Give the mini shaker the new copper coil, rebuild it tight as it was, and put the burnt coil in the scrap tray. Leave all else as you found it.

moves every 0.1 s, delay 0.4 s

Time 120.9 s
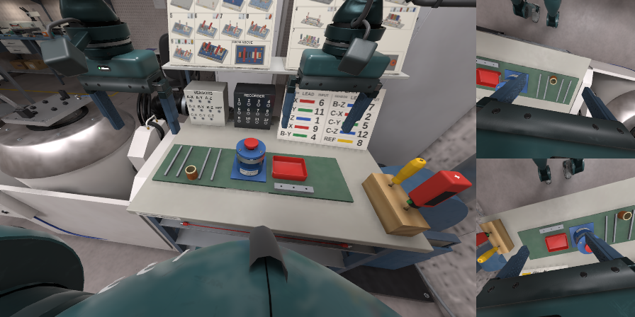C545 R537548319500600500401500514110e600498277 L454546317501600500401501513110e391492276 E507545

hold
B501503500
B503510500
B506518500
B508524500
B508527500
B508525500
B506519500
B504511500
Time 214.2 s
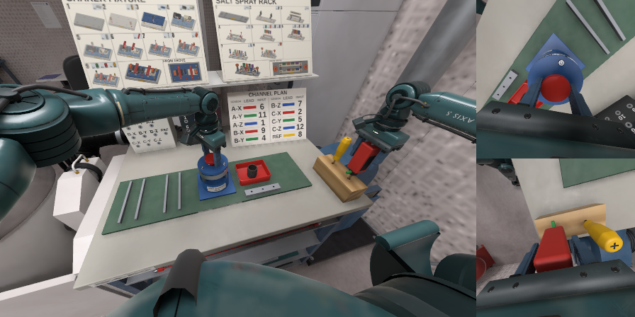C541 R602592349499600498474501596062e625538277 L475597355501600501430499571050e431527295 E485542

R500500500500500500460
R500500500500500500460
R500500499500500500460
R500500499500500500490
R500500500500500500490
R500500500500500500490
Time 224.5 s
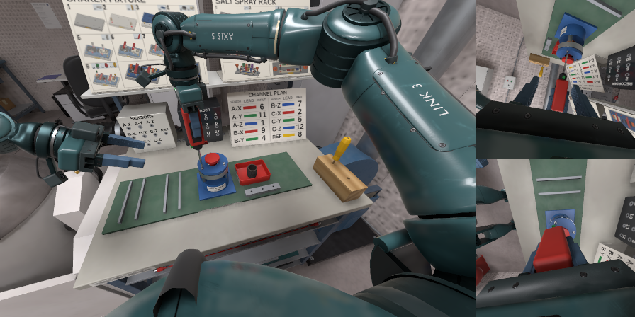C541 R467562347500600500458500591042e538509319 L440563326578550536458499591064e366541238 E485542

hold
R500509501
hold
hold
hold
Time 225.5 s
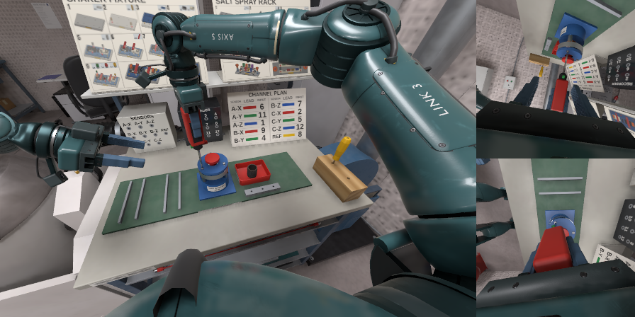C541 R467562347500600501455499589042e538509319 L440563326578550536458499591064e366541238 E485542

R496481518
R500497532
R509498539
R516497530
R516498518
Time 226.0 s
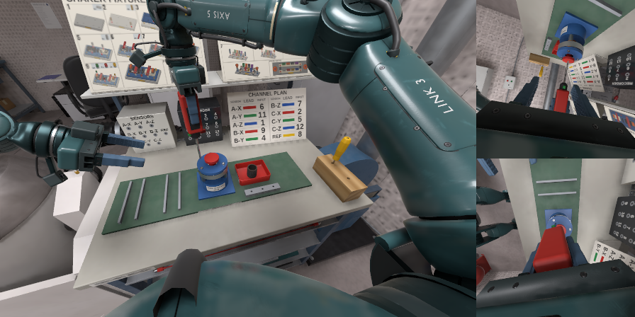C541 R466552350499600500458500591043e535507318 L440562326578550536458499591064e366541238 E485542

R510500509
hold
hold
hold
hold
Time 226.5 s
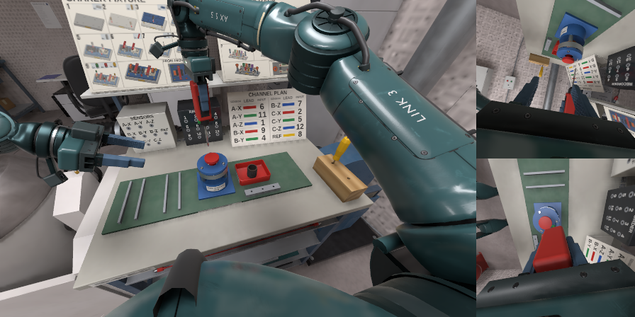C541 R472551365500600500458500591043e528511317 L440563326578550536458499591064e366541238 E485542

R500499500
R500504501
R500513501
R500517502
R500515501
R500511500
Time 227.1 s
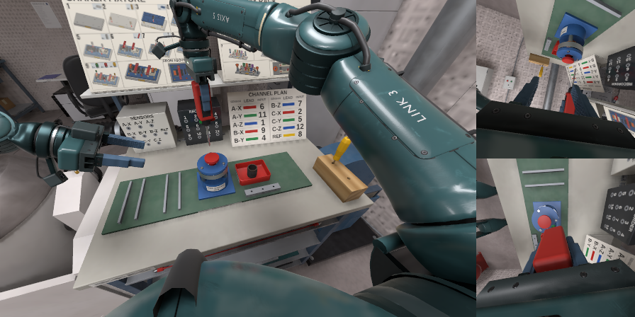C541 R472552365500600500458500591043e529511317 L440563326578550536458499591064e367541238 E485542

R500507500
R500506500
R500506500
R500507500
R500508500
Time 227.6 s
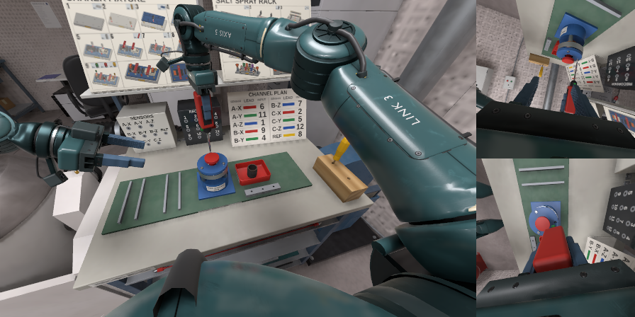C541 R472559366500600500458500591043e531514319 L440563326578550536458499591064e367541238 E485542

R500509501
hold
R499509501
hold
hold
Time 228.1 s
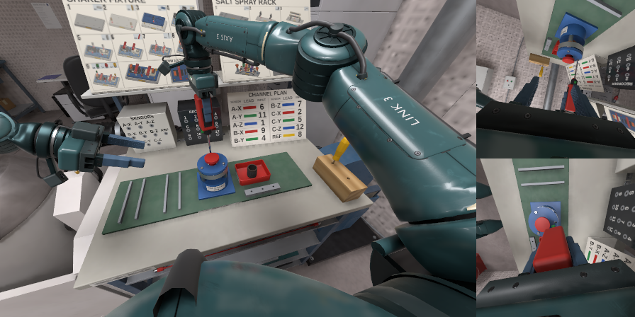C541 R472561366499600500458499591043e532515320 L440563326578550536458499591064e366541238 E485542

hold
hold
R500509501
hold
R500509501
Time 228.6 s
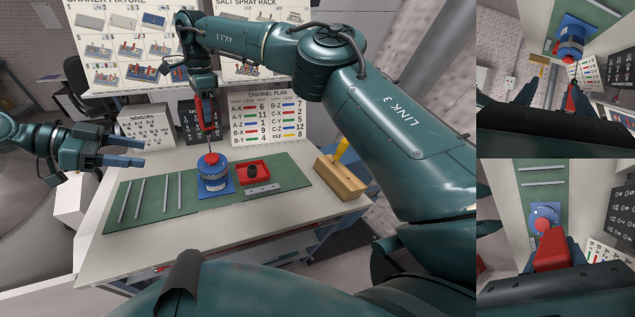C541 R472561366500600500458500591043e531515320 L440563326578550536458499591064e366541238 E485542

R499509501
hold
R499509501
R500509501
hold
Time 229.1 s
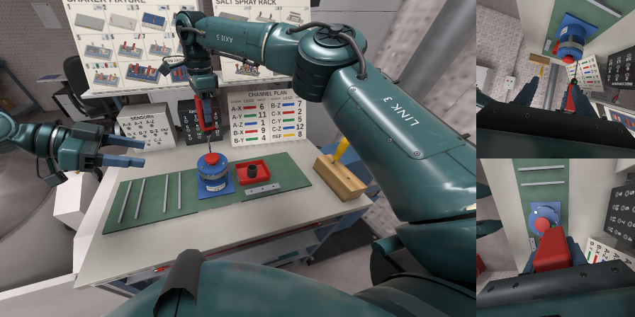C541 R472561366499600500458500591043e532515320 L440563326578550536458499591064e366541238 E485542

R500509501
hold
R499509501
hold
hold
